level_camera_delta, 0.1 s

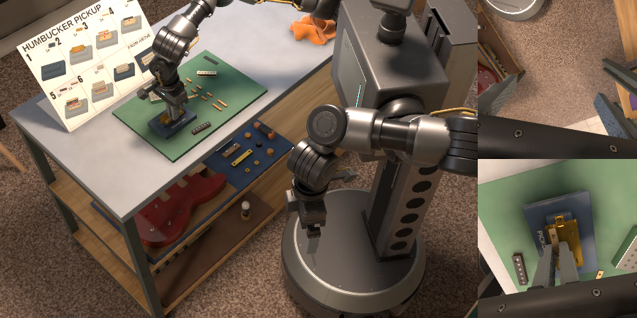R -234 1244 1191, 0 100 0, -71 0 70, 8. L 114 1007 635, 0 100 0, 13 0 -99, 110. Camera 1301, -2 78 63, 100 3 0

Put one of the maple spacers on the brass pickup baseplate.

R500501500500500500497 L500500500
